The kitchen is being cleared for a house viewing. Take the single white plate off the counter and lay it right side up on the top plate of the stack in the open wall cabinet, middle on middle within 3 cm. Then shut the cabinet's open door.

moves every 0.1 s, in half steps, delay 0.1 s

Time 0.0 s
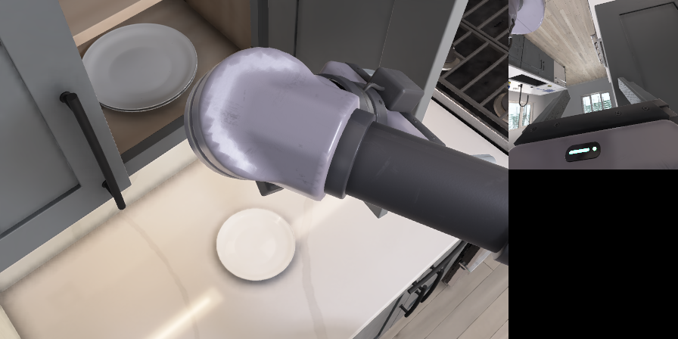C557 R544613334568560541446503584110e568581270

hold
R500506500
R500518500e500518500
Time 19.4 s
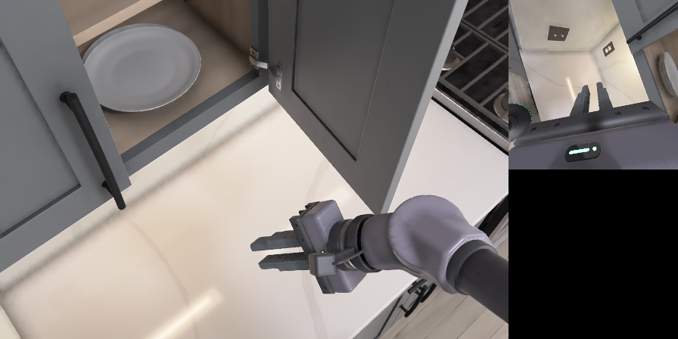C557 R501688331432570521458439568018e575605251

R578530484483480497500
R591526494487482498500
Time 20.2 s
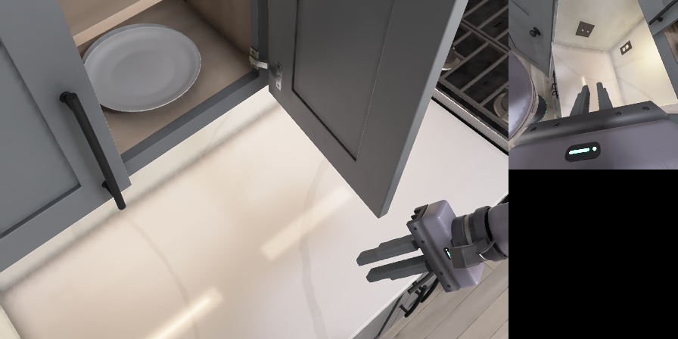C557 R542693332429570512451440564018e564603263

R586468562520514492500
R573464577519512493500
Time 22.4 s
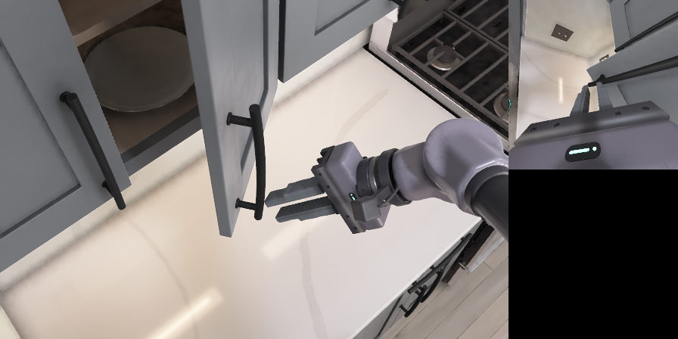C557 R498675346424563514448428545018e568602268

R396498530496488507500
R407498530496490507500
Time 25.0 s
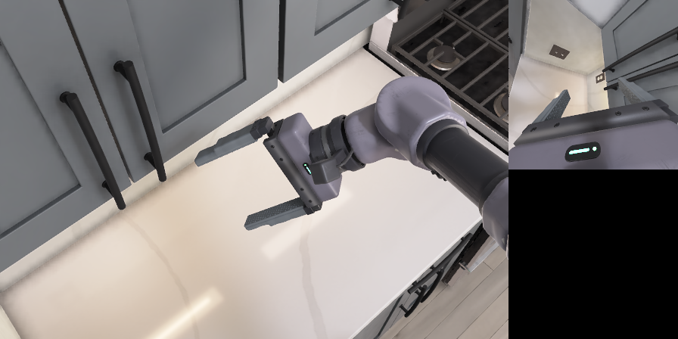C557 R486666347418557500448426543110e566602276

hold
hold
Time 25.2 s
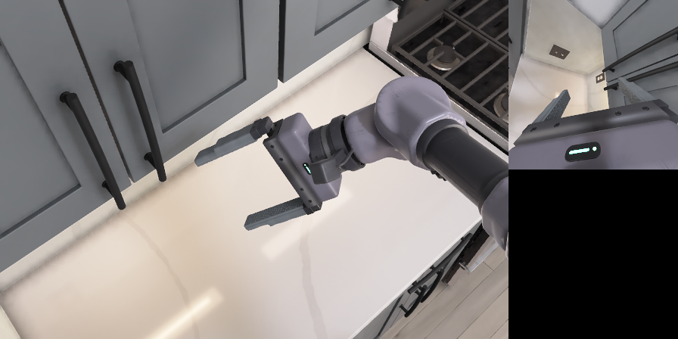C557 R486666348418557500448426543110e566602276

hold
hold
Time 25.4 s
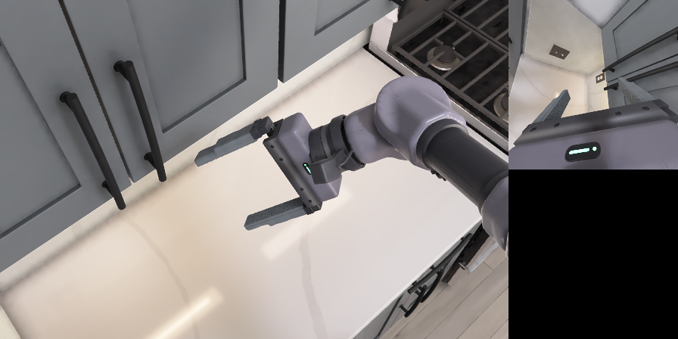C557 R486666348418557500448426543110e566602276

hold
hold
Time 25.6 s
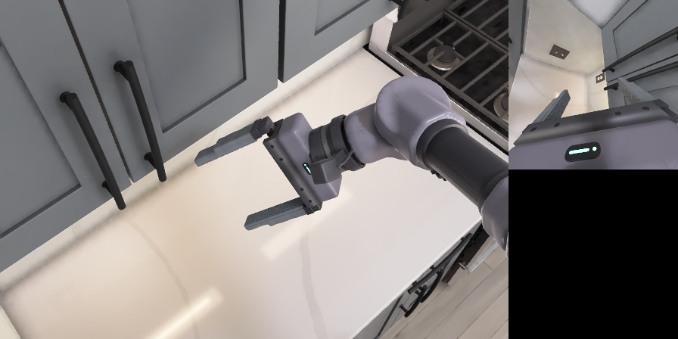C557 R486666348418557500448426543110e566602276

done
